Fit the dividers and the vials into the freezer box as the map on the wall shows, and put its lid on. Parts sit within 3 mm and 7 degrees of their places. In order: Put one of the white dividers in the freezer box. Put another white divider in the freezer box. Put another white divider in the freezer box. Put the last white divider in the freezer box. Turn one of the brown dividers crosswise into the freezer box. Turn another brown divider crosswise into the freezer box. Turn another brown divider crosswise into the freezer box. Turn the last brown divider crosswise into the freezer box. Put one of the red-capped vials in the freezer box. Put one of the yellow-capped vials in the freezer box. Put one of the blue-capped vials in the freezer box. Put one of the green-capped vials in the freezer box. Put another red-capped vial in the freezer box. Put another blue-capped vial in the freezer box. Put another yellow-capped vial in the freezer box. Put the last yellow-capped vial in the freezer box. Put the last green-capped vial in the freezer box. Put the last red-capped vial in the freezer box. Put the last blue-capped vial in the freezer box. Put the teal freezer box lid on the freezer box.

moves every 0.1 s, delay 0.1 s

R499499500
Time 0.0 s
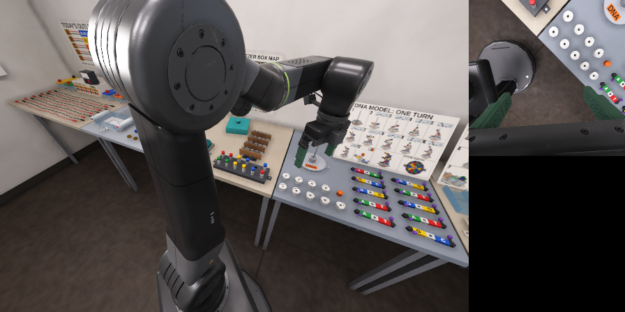C542 R560590345500600500590500543110e486511293

B504498500
B514492500
B528484500
R499501503 B540477500
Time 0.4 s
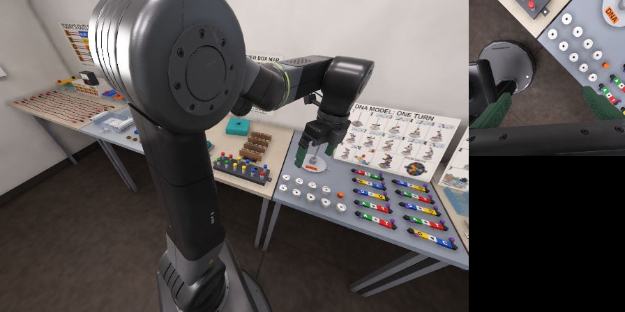C542 R560589346500600500590500543110e486511292

B546473500
B547472500
B543474500
B535479500
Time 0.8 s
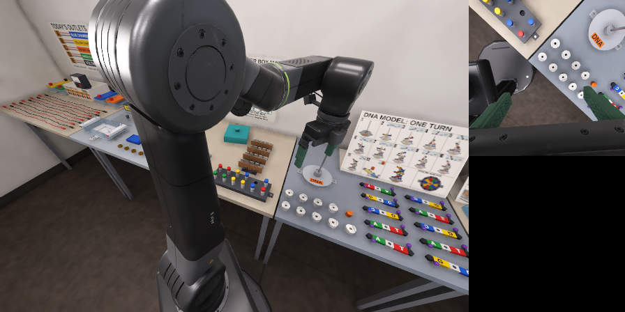C542 R559590345500600500590500543110e486511293

B524486500
B510495500
R499499497
hold
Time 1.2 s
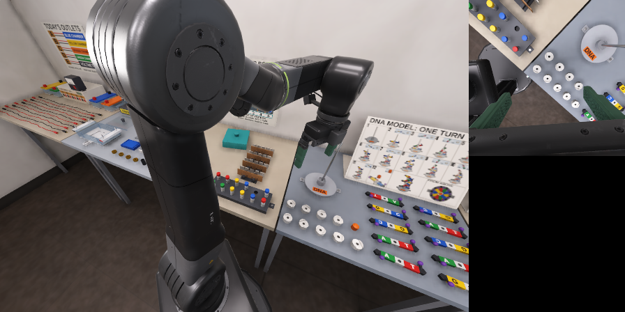C542 R559590345500600500590500543110e486511292

hold
hold
hold
hold
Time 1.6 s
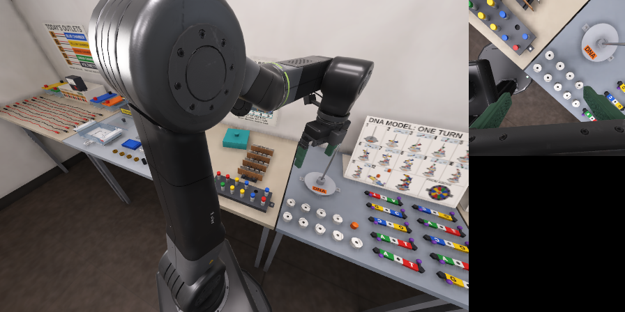C542 R559590345500600500590500543110e486511293

R494503506500498500460
R489507513500496499460
R482513523500493499460
R476518530500490500460
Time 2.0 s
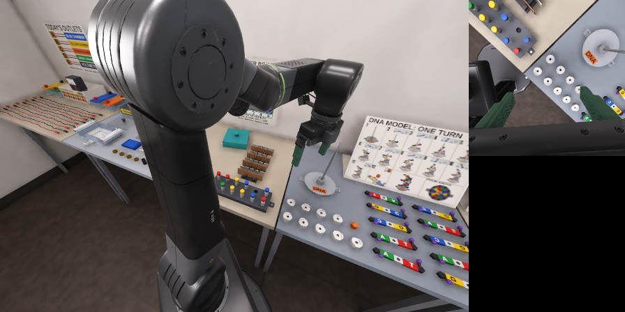C542 R557592350500600500588500547089e486511294

R473522535500488500460
R472522536501488500460
R471523536501488500464
R472524535500488500500
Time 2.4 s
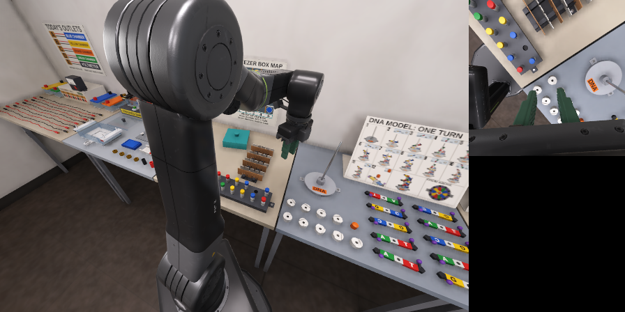C542 R545602365500600500579500562020e486512299

R473525535500488500500
R473527535501489501500
R474528534501489501500
R475529532501488500500
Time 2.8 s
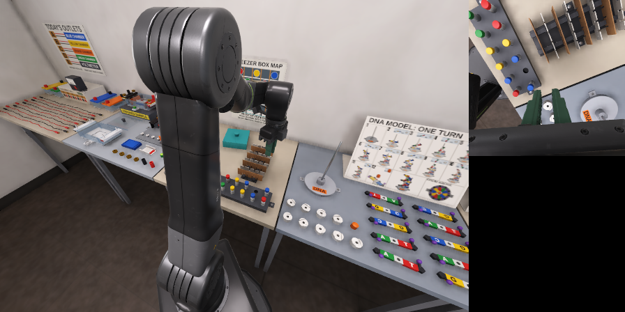C542 R533614381500600500566500575015e487514309

R476531531501488500500
R477534529500488500500
R480536525500489500500
R484536520501490500500
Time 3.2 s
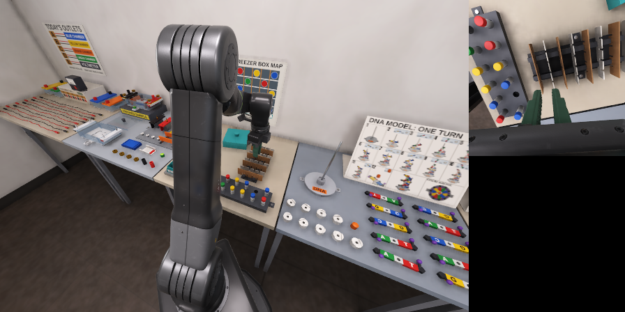C542 R524627393500600500553500585015e487519323

R490531512501491500500
R495524505501493500500
R498516500
R499509499
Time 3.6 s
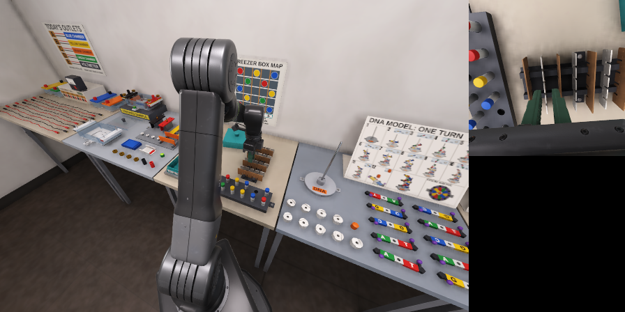C542 R520642399500600500541500591015e487524333

R499504499500500500500
hold
hold
hold
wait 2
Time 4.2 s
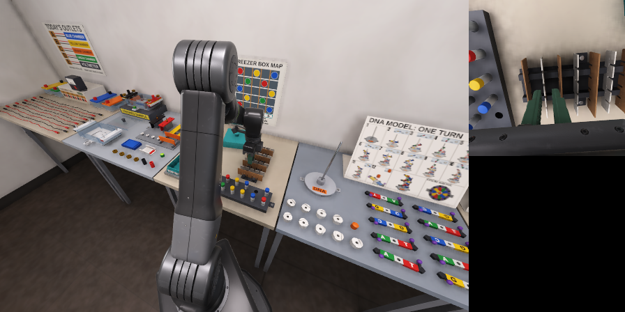C542 R519643399500600500541500591015e488525335

R499498498
R499498497
hold
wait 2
R502503497
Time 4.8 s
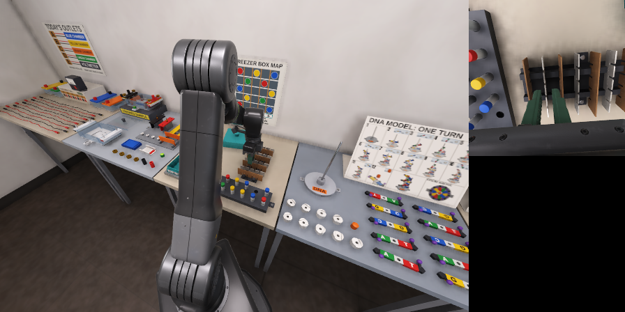C542 R519643399500600500541500591015e488525335

R504507495
R504513495
R504518495
R503521496
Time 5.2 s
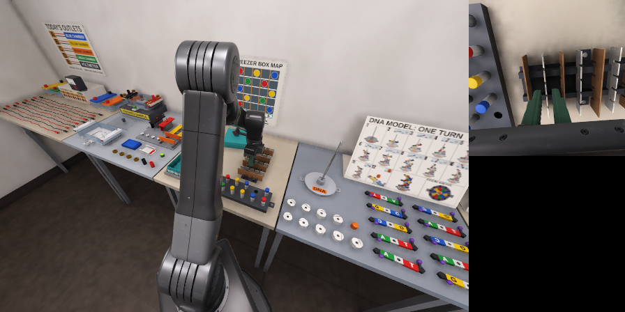C542 R521647397500600500541500591015e489526336

R501520498
R499515499
R499510499
R499505499
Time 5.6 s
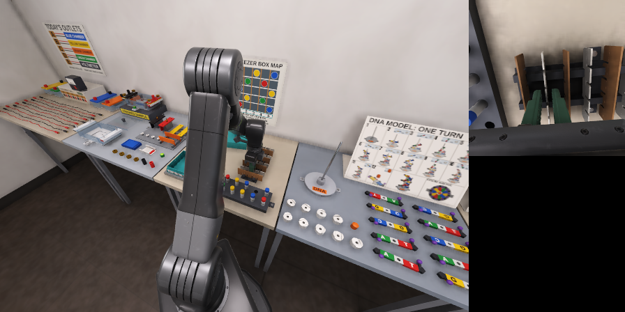C542 R522655397500600500541500591015e490529341

hold
hold
R500499499500500500485
hold
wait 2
